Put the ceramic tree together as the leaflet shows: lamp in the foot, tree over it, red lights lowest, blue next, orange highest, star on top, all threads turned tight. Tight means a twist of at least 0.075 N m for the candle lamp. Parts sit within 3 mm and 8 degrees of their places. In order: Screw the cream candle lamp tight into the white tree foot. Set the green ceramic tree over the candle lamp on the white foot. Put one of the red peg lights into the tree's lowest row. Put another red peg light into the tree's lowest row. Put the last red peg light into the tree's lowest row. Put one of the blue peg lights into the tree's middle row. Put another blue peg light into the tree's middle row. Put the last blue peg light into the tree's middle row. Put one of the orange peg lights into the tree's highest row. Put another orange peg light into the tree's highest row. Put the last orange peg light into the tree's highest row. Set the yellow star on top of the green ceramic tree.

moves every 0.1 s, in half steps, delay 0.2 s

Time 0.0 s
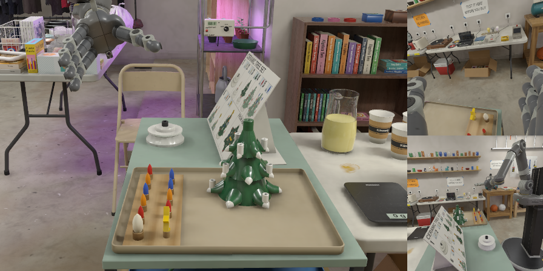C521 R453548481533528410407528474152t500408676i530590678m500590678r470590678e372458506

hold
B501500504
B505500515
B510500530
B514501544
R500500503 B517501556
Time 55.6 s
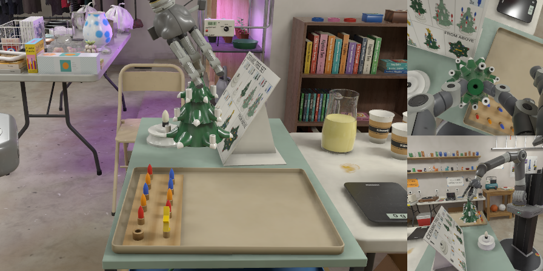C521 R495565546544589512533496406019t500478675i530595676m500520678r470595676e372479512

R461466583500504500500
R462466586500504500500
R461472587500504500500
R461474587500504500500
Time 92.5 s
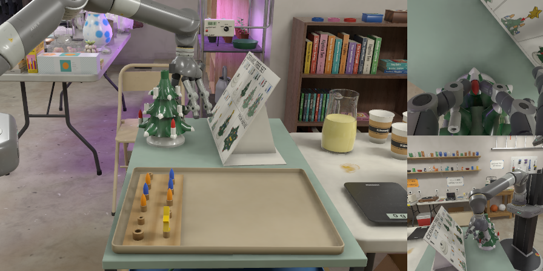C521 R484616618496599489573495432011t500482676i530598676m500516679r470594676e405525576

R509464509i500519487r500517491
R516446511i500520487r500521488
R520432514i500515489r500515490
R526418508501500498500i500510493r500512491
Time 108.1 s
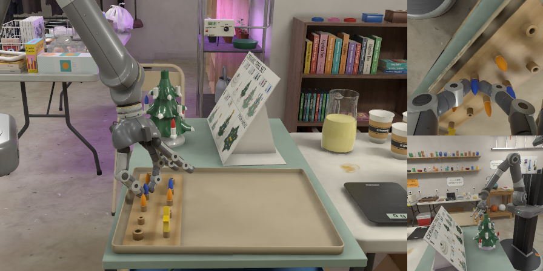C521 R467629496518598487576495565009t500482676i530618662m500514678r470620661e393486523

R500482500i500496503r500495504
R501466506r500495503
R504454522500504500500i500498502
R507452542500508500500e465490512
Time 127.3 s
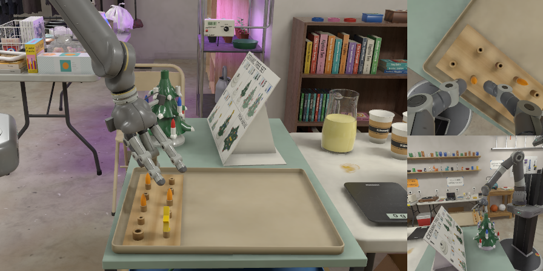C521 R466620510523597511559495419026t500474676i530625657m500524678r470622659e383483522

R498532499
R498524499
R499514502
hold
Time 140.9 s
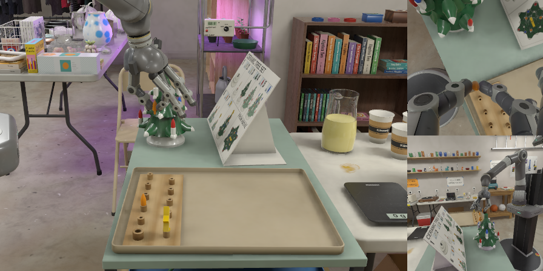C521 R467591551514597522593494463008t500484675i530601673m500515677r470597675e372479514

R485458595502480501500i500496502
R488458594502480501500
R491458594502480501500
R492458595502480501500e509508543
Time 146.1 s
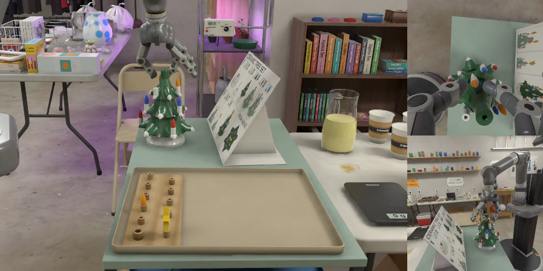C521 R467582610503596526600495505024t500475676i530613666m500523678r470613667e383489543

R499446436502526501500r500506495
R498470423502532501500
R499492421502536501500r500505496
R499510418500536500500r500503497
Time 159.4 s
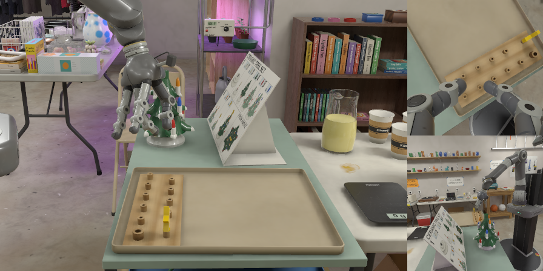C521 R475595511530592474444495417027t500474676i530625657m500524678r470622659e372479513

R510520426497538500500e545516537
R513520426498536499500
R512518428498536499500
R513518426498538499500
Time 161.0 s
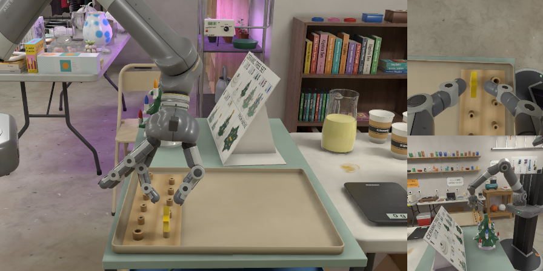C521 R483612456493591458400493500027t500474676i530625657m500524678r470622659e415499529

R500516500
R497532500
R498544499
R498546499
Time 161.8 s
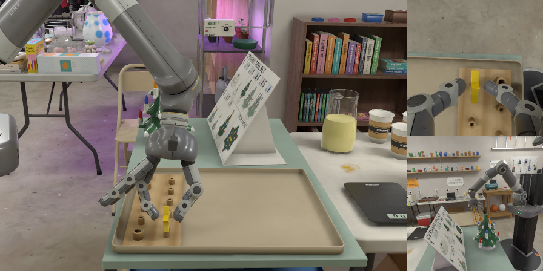C521 R483623457494591458400493500027t500474676i530625657m500524678r470622659e420504530

hold
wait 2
Rt500504500m500495500r500503498
Rt500505500m500494500
Rt500505500
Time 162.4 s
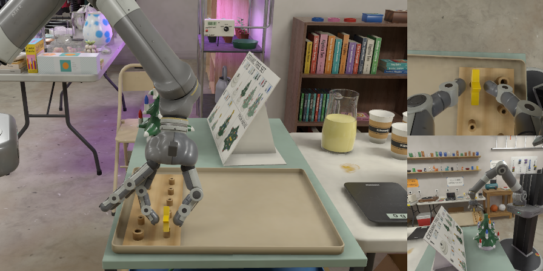C521 R483625457494591458400493500027t500474676i530625657m500524678r470622659e421505531

Rt500505500m500494500
Rt500505500m500494500
Rt500505500m500494500
Rt500505500m500494500
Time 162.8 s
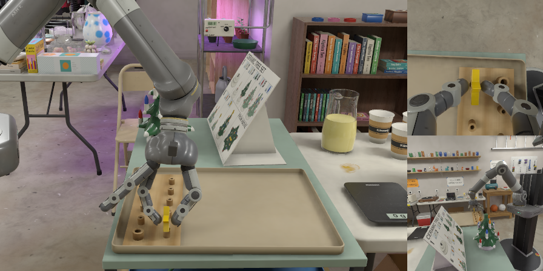C521 R483625457494591458400493500016t500479676i530625657m500518678r470624657e421505531

Rt500501500m500498499
Rt500503498i500499501m500494497r500498502
Rt500506497i500495504m500490495r500493506
R500498500t500508497i500491507m500487495
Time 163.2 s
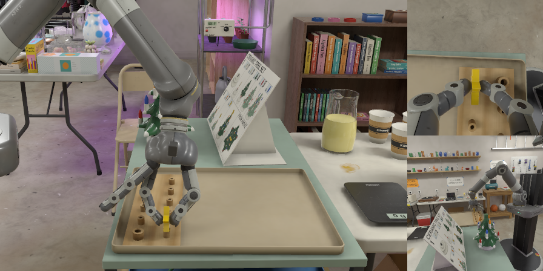C521 R483625457494591458400493500009t500482676i530625657m500514679r470625657e421505531

R500482500i500492507m500488495r500492506e489488495
R500464503500498500500i500492506r500492506e477480494
R497452518500492500500i500492506r500492506e464472502
R497448539500486500500i500492506r500492505e450464509
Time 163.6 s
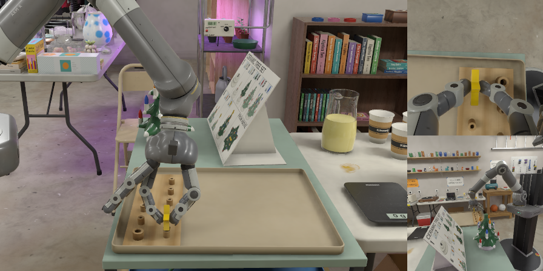C521 R483624457494591458400493500007t500482676i530617663m500513678r470618663e420504530

R494450564500476500500i500492505r500492505
R493456583500468500500i500494504r500492505
R491462594500464500500i500498501r500492505
R488464597499464502500t500507497i500497502r500492505
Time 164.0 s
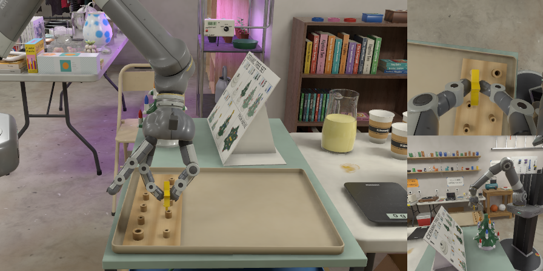C521 R483614463498591458401494491007t500483676i530610669m500513678r470609669e409496531

R489466595499464502500
R491466596500464500500
R491466596502464501500
R489466595502464501500i500500499
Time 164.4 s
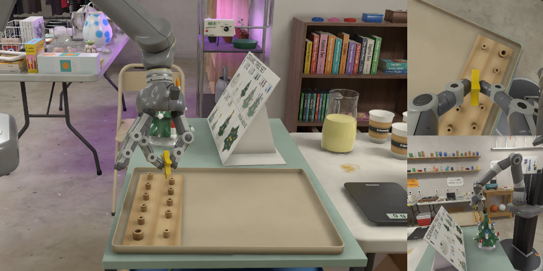C521 R480605487511591459408494461007t500483676i530604672m500513678r470599675e392488532

R491466596502464501500
R492466595500464500500i500500499
R491466594500464500500i500496502
R492466595502464501500i500493503
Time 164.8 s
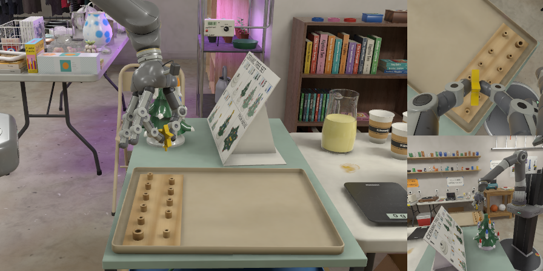C521 R478597508523591465423494436007t500483675i530602673m500513678r470598675e379482526

R492466595502464501500
R492468595502462501500
R491466594500462500500i500498501
R491466594500464500500
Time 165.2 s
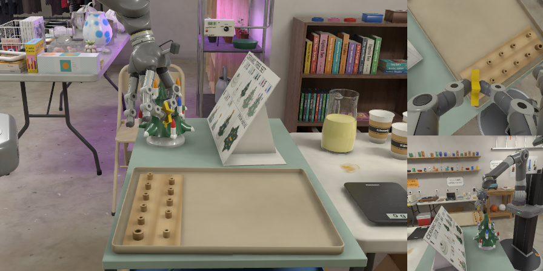C521 R476589530531591472444494417007t500483675i530597675m500513678r470598675e372480520

R492466595502464501500
R492466595502462501500
R492466595503462500500
R492466595503464500500
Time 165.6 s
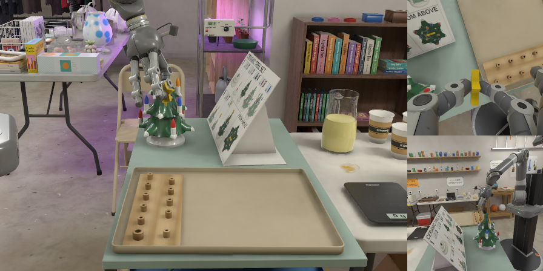C521 R474582551538591482470494405007t500483675i530595676m500513678r470598675e369480518

R492466595503464500500
R493466593500462500500
R495466591500462500500
R496468590503464500500
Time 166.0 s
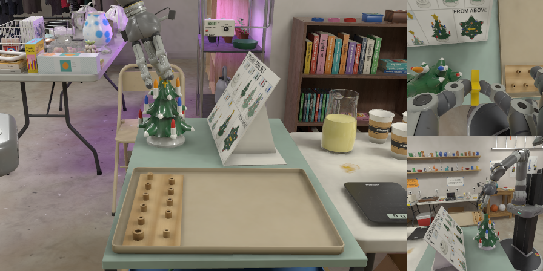C521 R472574573541591495498495400007t500483675i530595676m500513678r470598675e369480520

R495474580503470500500
R496480565502474501500
R496492548502480501500
R498502530503486500500
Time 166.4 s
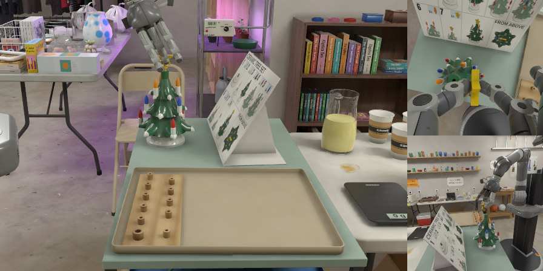C521 R471567591542591505522495403007t500483675i530595676m500513678r470598675e370481525

R499502516
hold
hold
hold
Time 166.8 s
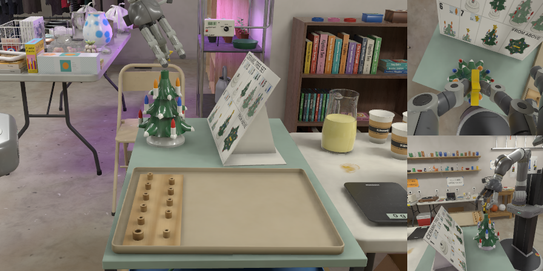C521 R470566600540591511535495407007t500483675i530595676m500513678r470598675e371481528

R500508500
R500516500
R501516498
R501514498
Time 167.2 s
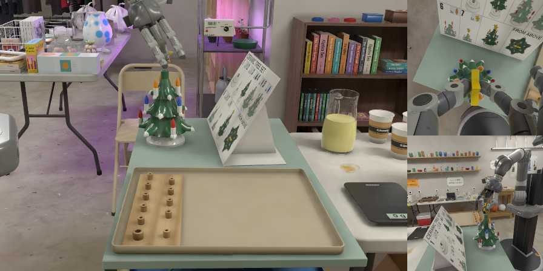C521 R470567601540591511535496407007t500483675i530595676m500513678r470598675e371481528

R500512500
R500512500
R500512500
R500512500
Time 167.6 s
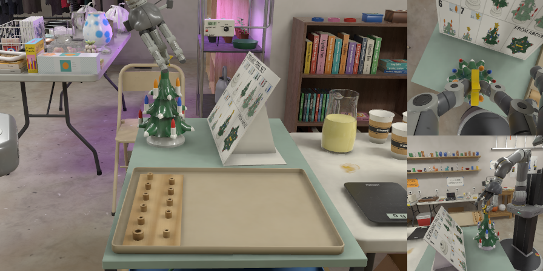C521 R470570601540591511535496407007t500483675i530595676m500513678r470598675e371482529

hold
hold
hold
Rt500505498m500492497
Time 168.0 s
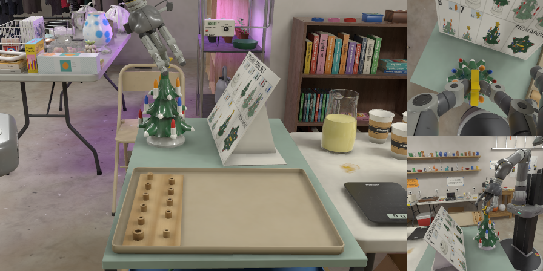C521 R470572601541591511535496407007t500483675i530595676m500513678r470598675e371482530

Rt500502499m500497499
R498500499t500499500m500501500
Rt500498500m500502500
Rt500497500m500503500
R500498500t500496500m500504500
R503484500t500487500i500514492m500513500r500513492
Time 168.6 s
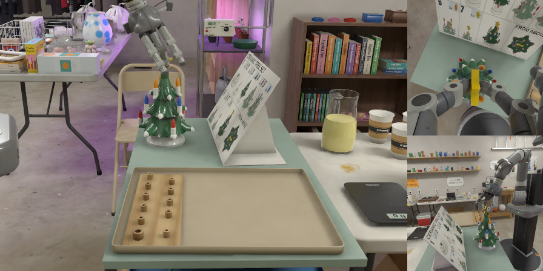C521 R470572600540591511535496407010t500481676i530595676m500515678r470598675e371482529

R501468498t500480500i500517491m500521500r500519488
R496452495t500474500i500517490m500526500r500520487
R490442493t500479500i500515490m500523500r500514490
R473440479t500486500i500514490r500509492
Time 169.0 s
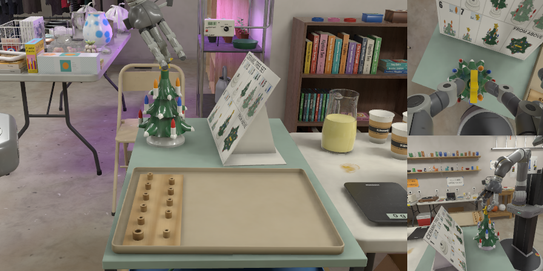C521 R470567600540591511535496407038t500468676i530608669m500529678r470611668e371482528

R456444462m500507500
R446452452i500506495r500504496
R444462451
R450472460r500505496
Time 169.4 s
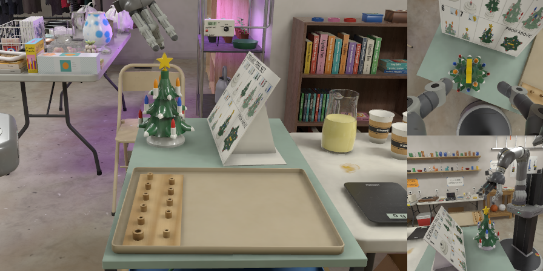C521 R463554594541591511535496407073t500451676i530623659m500547678r470619662e367479518

R458478466i500501499r500505496
R468482473r500505496
R478488479r500502498
R488494489
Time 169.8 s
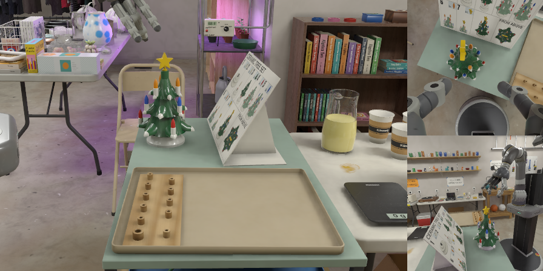C521 R453549586541590512536496407074t500450676i530624658m500548678r470622659e362478502

hold
hold
hold
hold
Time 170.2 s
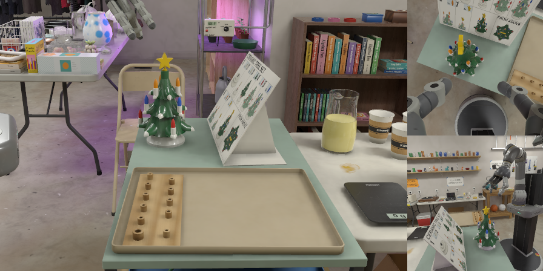C521 R450547583541591511535496407074t500450676i530624657m500548678r470624657e361479498

hold
hold
hold
hold
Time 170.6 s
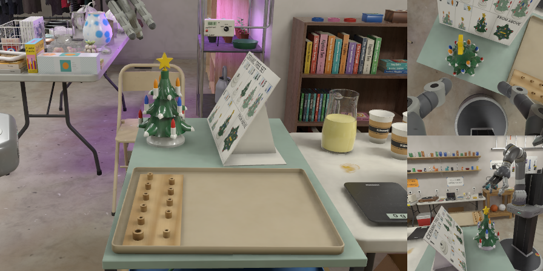C521 R450547583540591511535496407074t500450676i530624657m500548678r470624657e361479498

hold
hold
hold
hold
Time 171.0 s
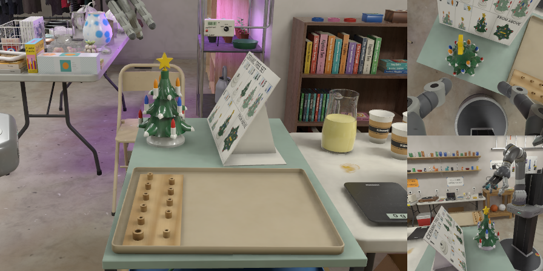C521 R450547583540591511535496407074t500450676i530624657m500548678r470624657e361479498

done
